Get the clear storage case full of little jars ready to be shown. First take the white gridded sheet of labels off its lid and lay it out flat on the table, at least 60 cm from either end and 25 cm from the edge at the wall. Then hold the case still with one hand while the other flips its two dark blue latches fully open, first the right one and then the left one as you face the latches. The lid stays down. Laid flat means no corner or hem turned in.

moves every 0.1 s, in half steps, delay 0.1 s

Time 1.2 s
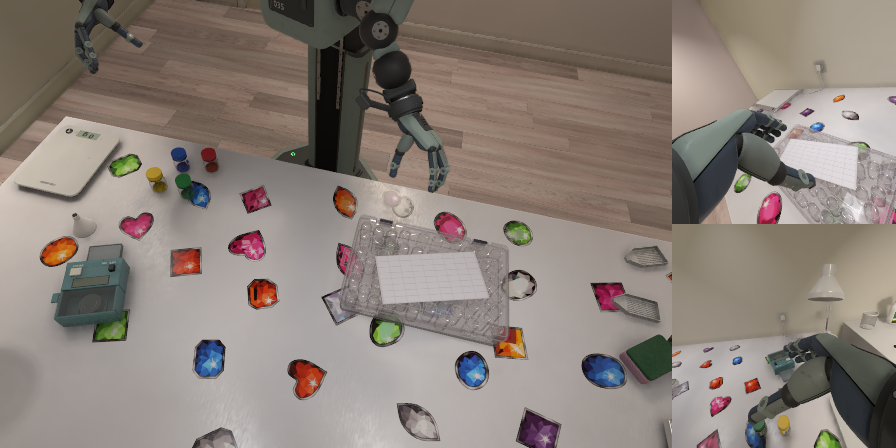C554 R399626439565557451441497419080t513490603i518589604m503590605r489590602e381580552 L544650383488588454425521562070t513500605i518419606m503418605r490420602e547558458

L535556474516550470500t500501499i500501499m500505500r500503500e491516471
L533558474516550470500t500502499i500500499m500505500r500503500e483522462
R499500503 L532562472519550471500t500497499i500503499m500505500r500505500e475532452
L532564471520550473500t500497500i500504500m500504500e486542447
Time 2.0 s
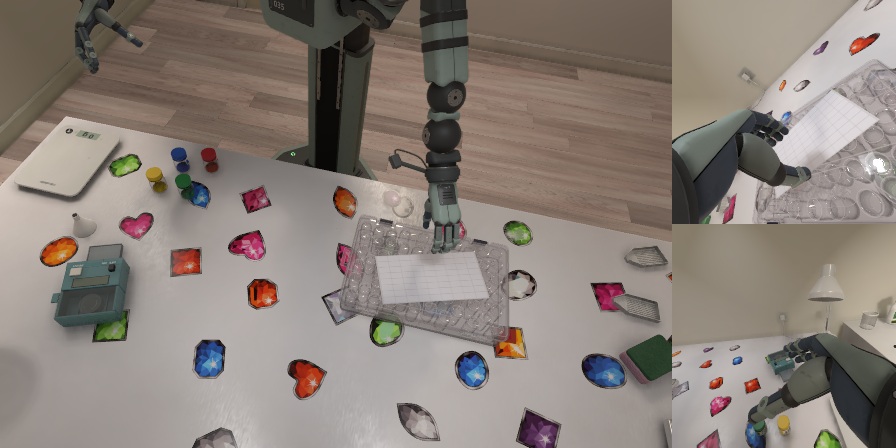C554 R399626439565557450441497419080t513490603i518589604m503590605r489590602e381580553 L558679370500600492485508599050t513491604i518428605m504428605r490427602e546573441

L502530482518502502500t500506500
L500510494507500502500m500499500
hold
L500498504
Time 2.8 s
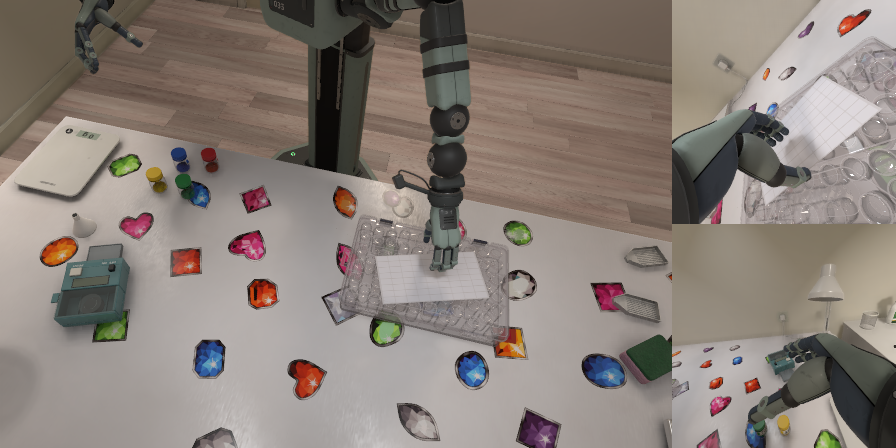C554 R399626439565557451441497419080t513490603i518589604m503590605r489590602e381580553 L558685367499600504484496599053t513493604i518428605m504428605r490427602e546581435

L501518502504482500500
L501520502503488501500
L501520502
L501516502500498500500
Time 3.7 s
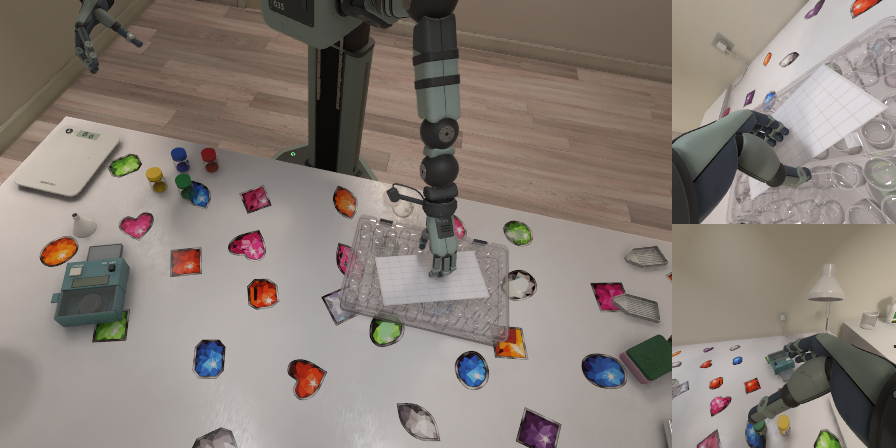C554 R399626439565557451441497419080t513490603i518589604m503590605r489590602e381580553 L559691367498600506473493596052t513493604i518428605m504428605r490427602e544586432

L508502538
L510502548
L511502551
L514502553m499500501
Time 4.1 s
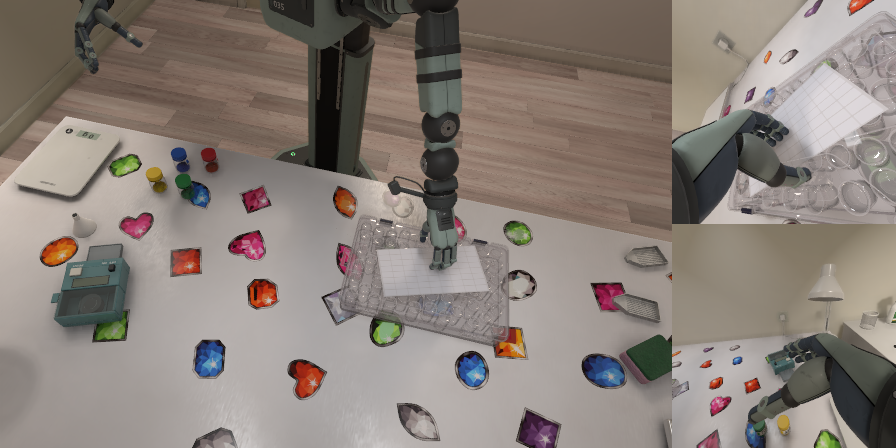C554 R399626439565557451441497419080t513490603i518589604m503590605r489590602e381580553 L560691373498600506473494596054t513494604i518428605m504427605r490427602e546583434

L513504551500500500500
L511508550490500497500
L508512548481500495500
L510514548474500493500m500501501
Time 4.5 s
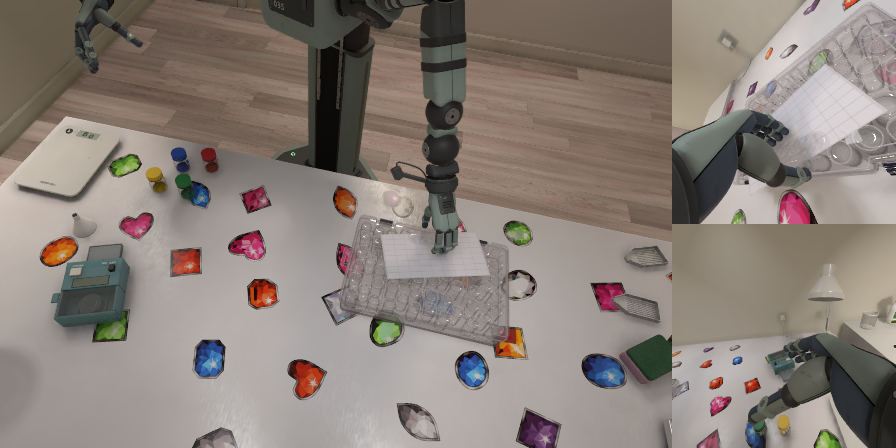C554 R399626439565557451441497419080t513490603i518589604m503590605r489590602e381580553 L562691382499600502474497596054t513494604i518428605m503427605r490427602e548580436

L508516542471500492500
L507514536474500493500m500503500
L505514528479500495500
L505510518489500498500
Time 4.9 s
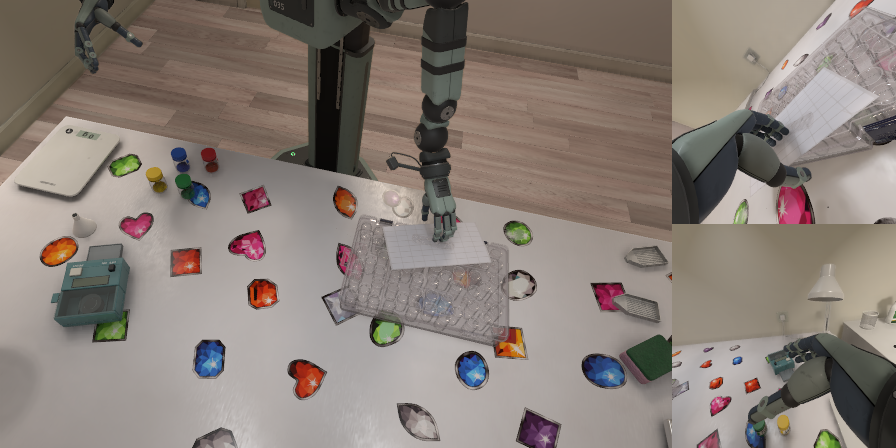C554 R399626439565557450441497419080t513490603i518589604m503590605r489590602e381580552 L564693390505598482474519595054t513494604i518428605m503425606r490427602e551582436

L504506509497500499500m501504500
Lm501505500
Lm500506500
hold
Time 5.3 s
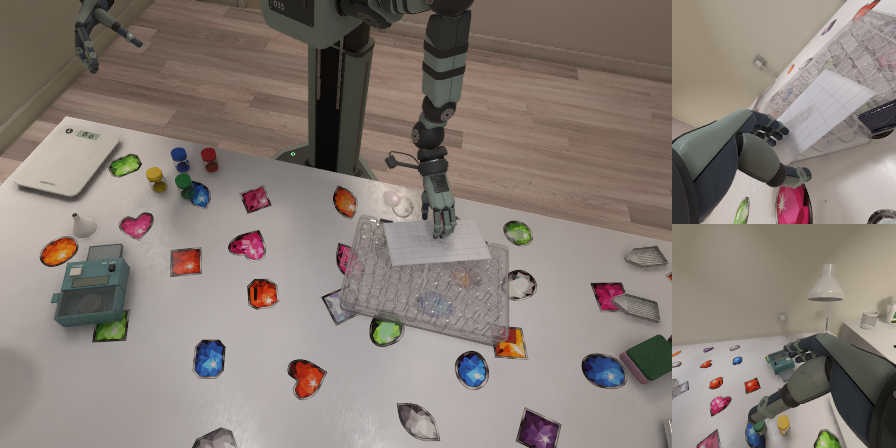C554 R399626439565557450441497419080t513490603i518589604m503590605r489590602e381580552 L564694391507597476474525593055t513494604i518428605m503425605r490427602e553584435

Lm500506500
Lm500506500
Lm500507500
hold
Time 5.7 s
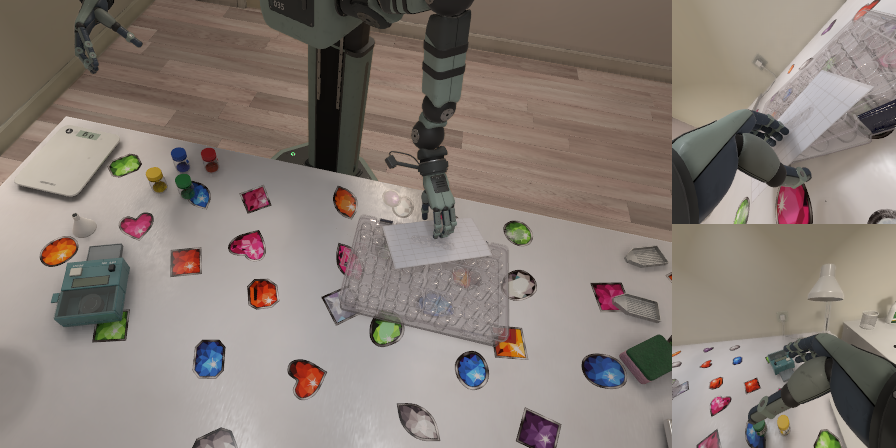C554 R399626439565557451441497419080t513490603i518589604m503590605r489590602e381580552 L564694391507597476474525593054t513494604i518428605m503427605r490427602e553584435

hold
L500502504486500497500
L498500505469500493500t500498500i500502500m500505500r500502500
L499498503461500489500t500497500m500501500r500505500
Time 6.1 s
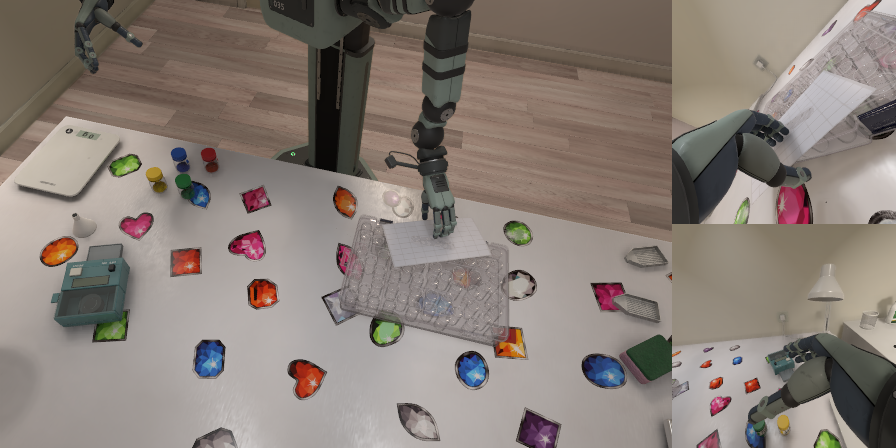C554 R399626439565557450441497419080t513490603i518589604m503590605r489590602e381580552 L564694391508596472475529592052t513494604i518428605m503430605r490427602e554585435

L503494501461500489500t500492500i500504500r500507500
L503496501461500489500t500497500m500502500r500502500
L497500503462500491500t500496500i500505500m500504500r500503500
L495504504465500492500t500496500i500505500m500505500r500504500
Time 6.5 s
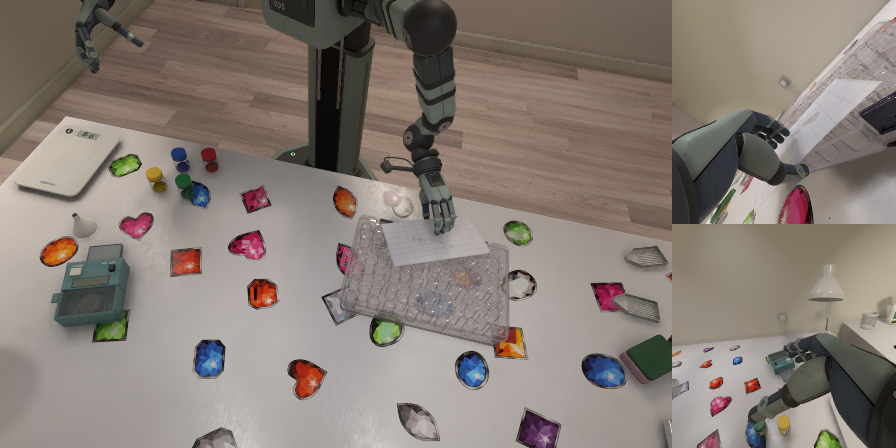C554 R399626439565557450441497419080t513490603i518589604m503590605r489590602e381580552 L565693391515584447478555581044t513488604i518432605m503432605r490433602e542601425

L498504505465500492500i500502500m501500500r500505500
L501502504469500493500t499500500i500501500m500501500r500501500
L501502504471500492500t500498500i500504500m500504500r500503500
L501500502476500494500t500496500i500505500r500505500
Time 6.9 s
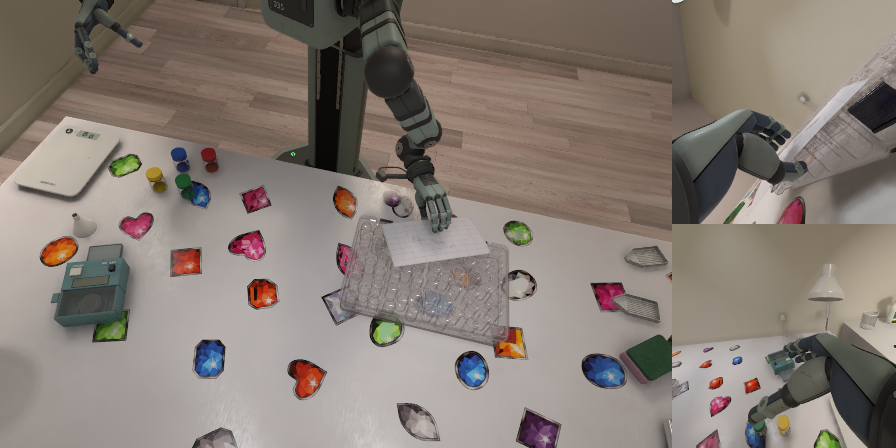C554 R399626439565557450441497419080t513490603i518589604m503590605r489590602e381580553 L564693390519568429482574565037t513485604i518435605m504435605r490437602e531618422

L501500502483500496500t500494500i500505500m500505500
L501498502i500505500m500505500r500505500
L501496502497500499500t500495500i500505500m500505500r500505500
L501492502t500496500i500505500m500505500r500505500
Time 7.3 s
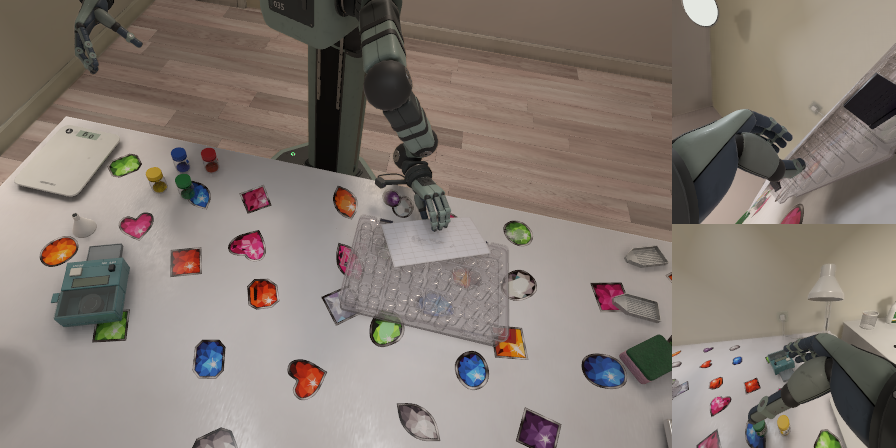C554 R399626439565557451441497419080t513490603i518589604m503590605r489590602e381580553 L565693390522558421484582555027t513481604i518442605m503442605r490442602e531624422

L499490503t500495500i500505500m500505500r500505500
L499488503t500496500i500505500m500505500r500505500
L501488502t500496500i500505500m500505500r500505500
L501488502t500495500i500505500m500505500r500505500
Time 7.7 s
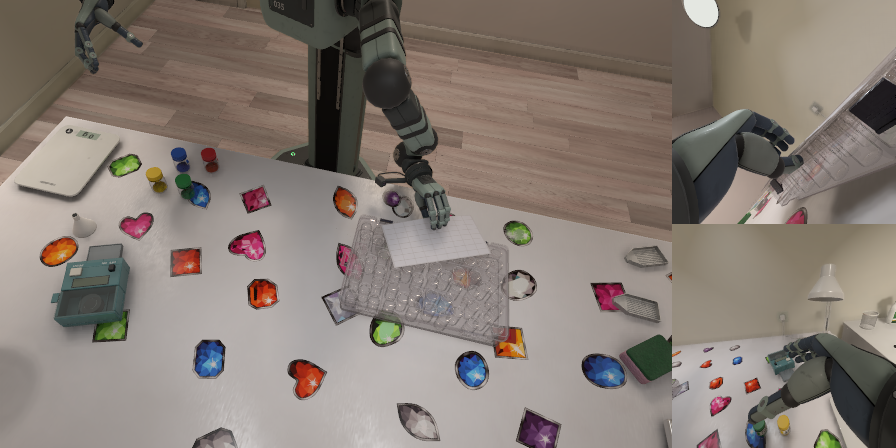C554 R399626439565557451441497419080t513490603i518589604m503590605r489590602e381580553 L564691390522557421485582555015t513476605i518448605m504448605r490448602e531623422

L501486502t500495500i500506500m500505500r500505500
L500476504t500495500i500506500m500505500r500505500e482488498
L498466507503500501500t500500499i500506500m500505500r500505500
L497454510504500500500t500502500i500506499m500505500r500505500
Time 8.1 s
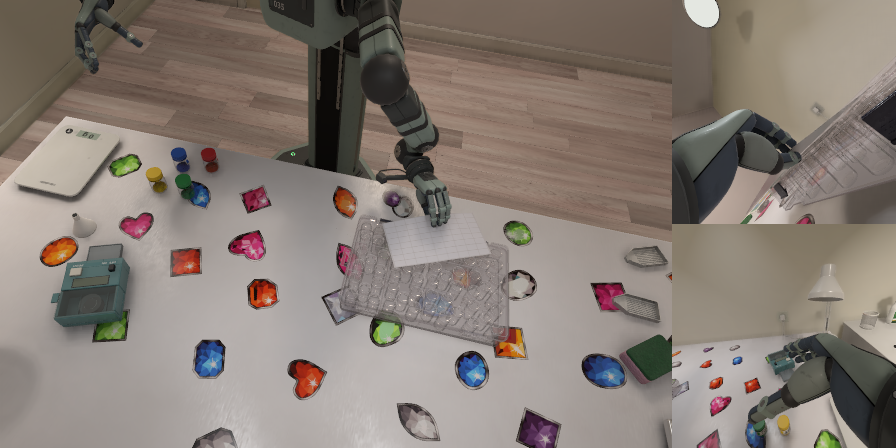C554 R399626439565557451441497419080t513490603i518589604m503590605r489590602e381580553 L564688390522558421484582556004t513470605i518454606m504454605r490454602e528621422

L498446511504500500500i500506498m500505500r500505500
L499438513504500500500m500505500r500504500
L499434515505500502500t500495499m500501499
L499438515505500502500t501490497i499503499m500501498
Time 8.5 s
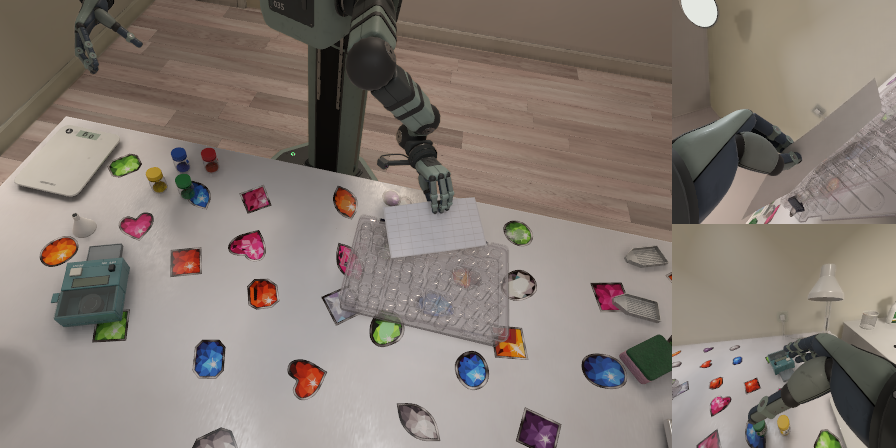C554 R399626439565557451441497419080t513490603i518589604m503590605r489590602e381580553 L564678392521561423484580559000t513472605i518461604m503460606r490460603e521612423

L499444513504500500500t501486496i499505498m500501498
L498456511503500501500t501488496
L499468509503498501500
L502482506
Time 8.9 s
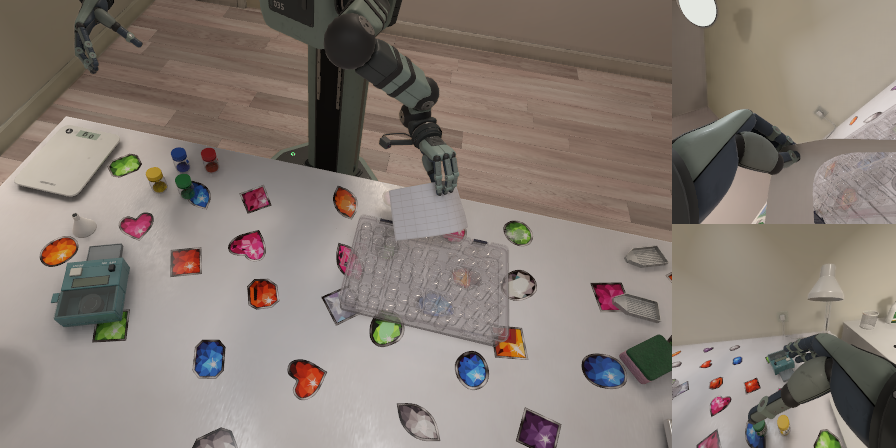C554 R399626439565557450441497419080t513490603i518589604m503590605r489590602e381580553 L563667395520564425483577561000t512469604i517460605m503460604r490461603e511605426

hold
L501498502
hold
hold
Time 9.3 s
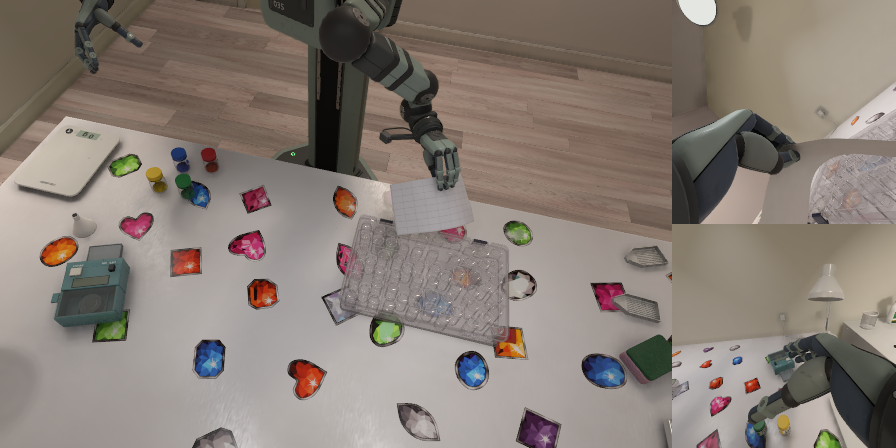C554 R399626439565557451441497419080t513490603i518589604m503590605r489590602e381580553 L563664395521564426483577562000t512469604i517460605m503460604r490461602e510603427

hold
hold
L485494489500504500500
L468490472500506500500e504464509
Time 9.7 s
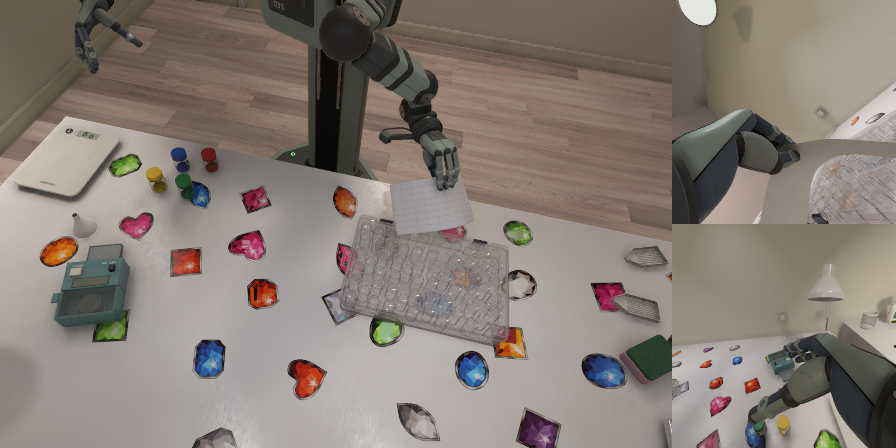C554 R399626439565557451441497419080t513490603i518589604m503590605r489590602e381580553 L563664395521564426483577562000t512469604i517460605m503460604r490461602e510602427

L447486458500508500500e525438514
L435482448500508500500e555420515
L422480438500510500500
L418482433500512500500
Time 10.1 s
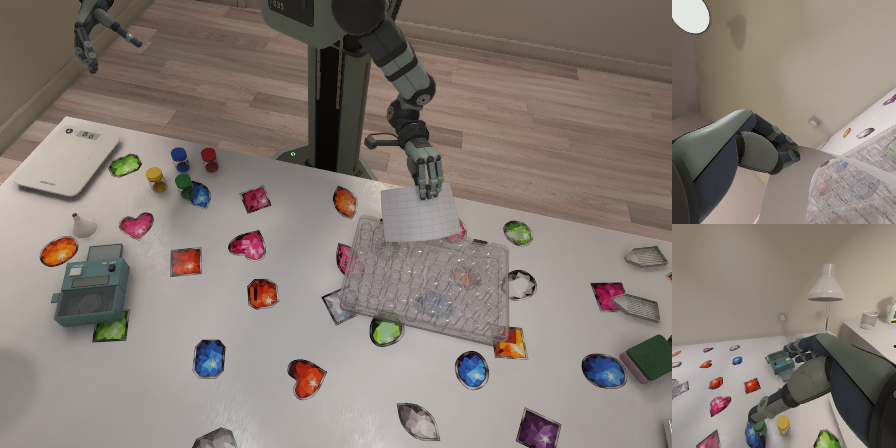C554 R399626439565557450441497419080t513490603i518589604m503590605r489590602e381580553 L550661385517564425486577563000t512469604i517460605m503460604r490461602e515591430

L418484431500514500500
L418488433500514500500
L413494431500514500500
L409498426500514500500
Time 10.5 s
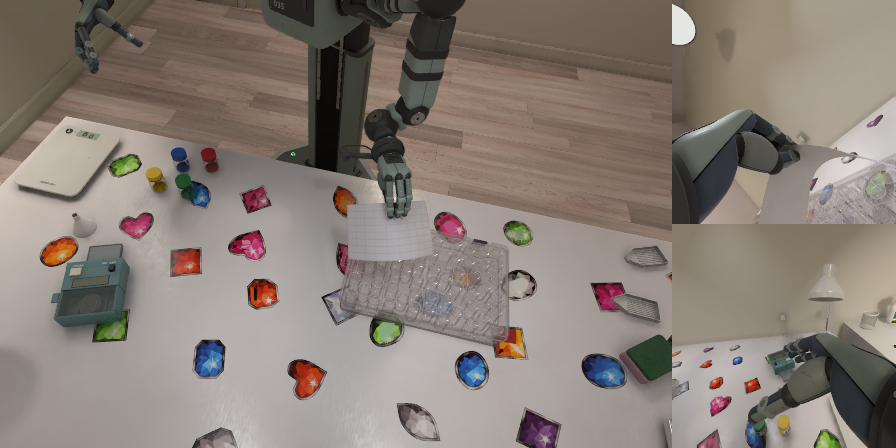C554 R399626439565557451441497419080t513490603i518589604m503590605r489590602e381580553 L533659370510564424492577564000t512469604i517460605m503460604r490461602e548584434

L413502424500512500500
L416506427500512500500
L414512426500512500500
L412516427501512502500
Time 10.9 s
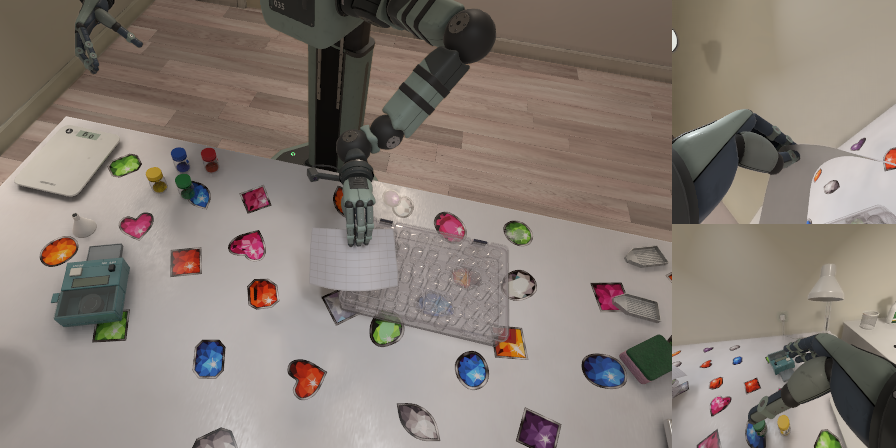C554 R399626439565557451441497419080t513490603i518589604m503590605r489590602e381580552 L514660354504564423497577564000t512469604i517460605m503460604r490461602e566604433

L411518425501512502500
L411518425501514502500
L409518426502514499500
L407520427502512499500
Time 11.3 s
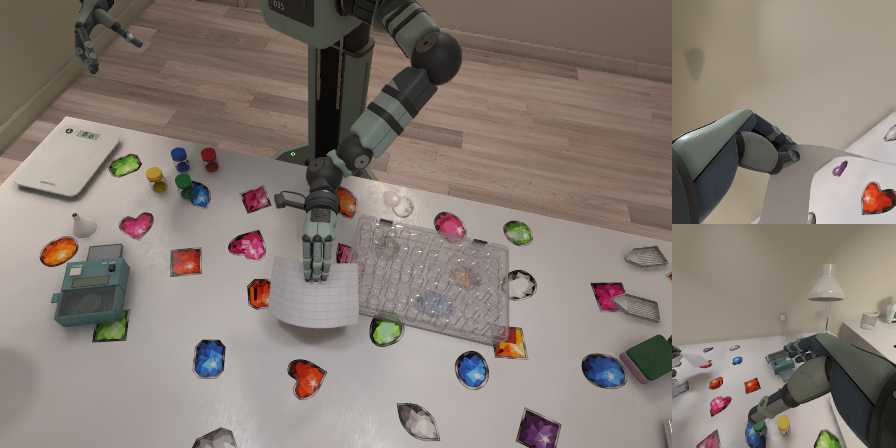C554 R399626439565557451441497419080t513490603i518589604m503590605r489590602e381580552 L496663337497564423502577564000t512469604i517460605m503460604r490461602e552611426

L416530438501510502500
L429544455501510502500
L455558483500508500500
L482568509498504501500
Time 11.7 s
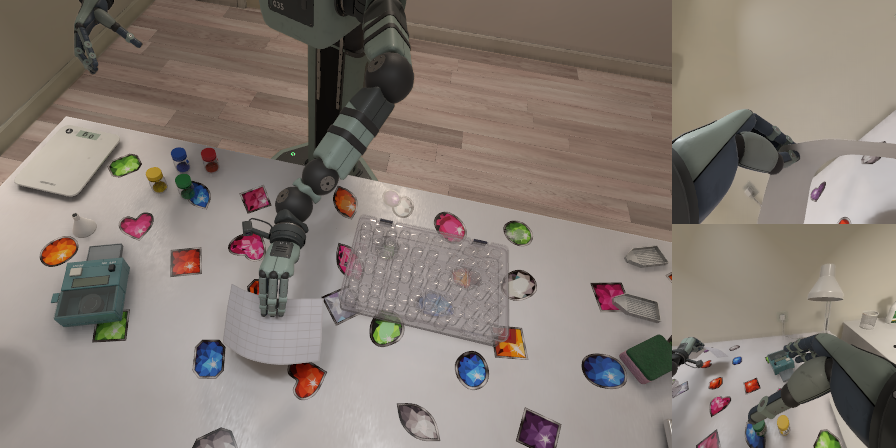C554 R399626439565557450441498419080t513490603i518589604m503590605r489590602e381580553 L479669324491564424507577563000t512469604i517460605m503460604r490461602e532620422

L500570528496500501500
L505562535496500501500
L504554537496500500500
L504548537494500500500
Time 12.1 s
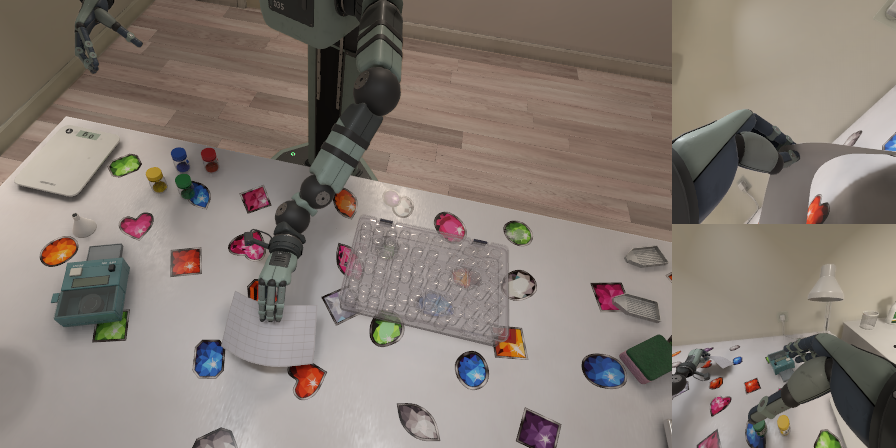C554 R399626439565557450441497419080t513490603i518589604m503590605r489590602e381580553 L479683330490562422507578562000t512469604i517460605m503460604r490461602e527628422

L503544535494500500500
L503538531
L504524522496500501500
hold
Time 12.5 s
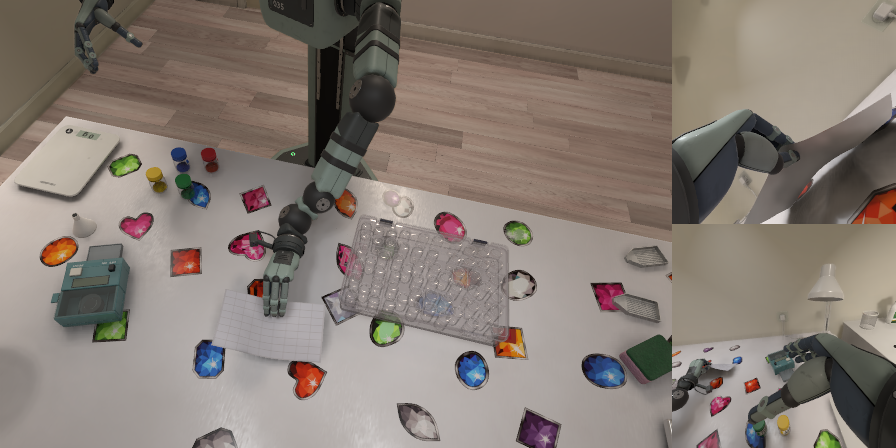C554 R399626439565557451441497419080t513490603i518589604m503590605r489590602e381580553 L479692336491559420507580559000t512469604i517460605m503460604r490461602e525633423

L501500504
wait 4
L501496504
hold
hold
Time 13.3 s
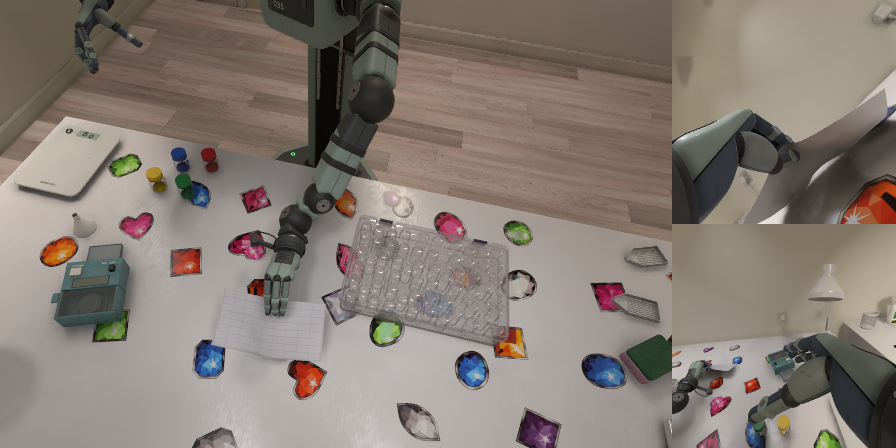C554 R399626439565557451441497419080t513490603i518589604m503590605r489590602e381580553 L479692337490559420507581558000t512469604i517460605m503460604r490461602e525634423

hold
L503506507502500499500
L502514512504500499500t501492498i500503499m500499500r500498500
L503518514506500500500t501499500i500494500m500492501r500495499
L502518516508500499500t500499500i500492501m500494501r500493500
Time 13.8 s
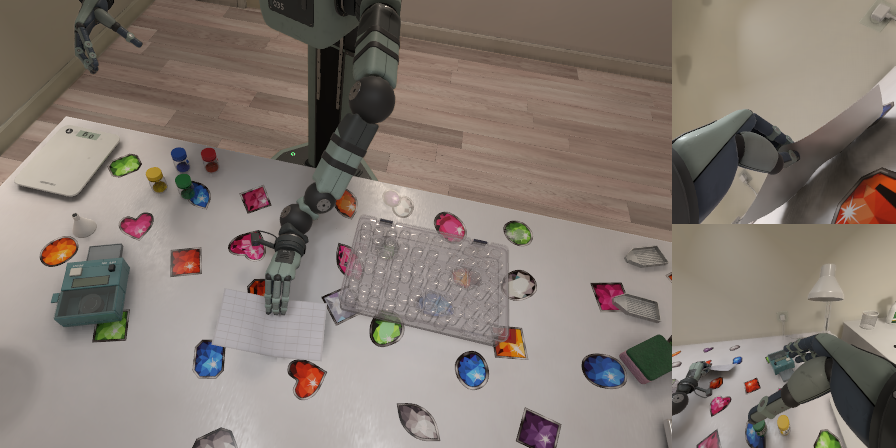C554 R399626439565557451441497419080t513490603i518589604m503590605r489590602e381580553 L480694338491560420507580559000t512469604i517459605m503460604r490461602e525634423

L504518516512500498500t500503501i500488501m500491501r500491500
L503516514514500499500t500502500i500496500m500497500r500494500e517504500
L503514514514500499500t500504500i500497499m500496500r500494500
L503512518514500499500t500501500i500501500m500499500r500498500
